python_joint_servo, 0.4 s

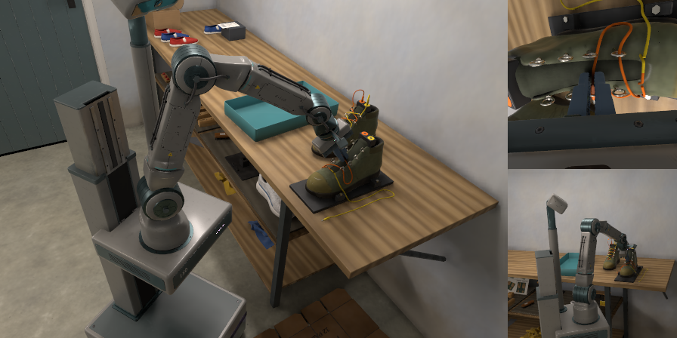R joints -53 13 -10 107 11 28 70, 462 399 124, 37 41 -83, -46 -70 -55, 5. Torso joints 375. Base. Camera 645 -579 820, -35 70 -62, 88 48 4
arm.servo_j([-0.922, 0.222, -0.183, 1.861, 0.195, 0.487, 1.219])
arm.gripper.move(0.005)
torso.move(0.375)
base.move(0.000, 0.000, 0.000)

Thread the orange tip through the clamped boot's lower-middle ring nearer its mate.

arm.servo_j([-0.918, 0.222, -0.182, 1.861, 0.198, 0.486, 1.214])
arm.gripper.move(0.000)
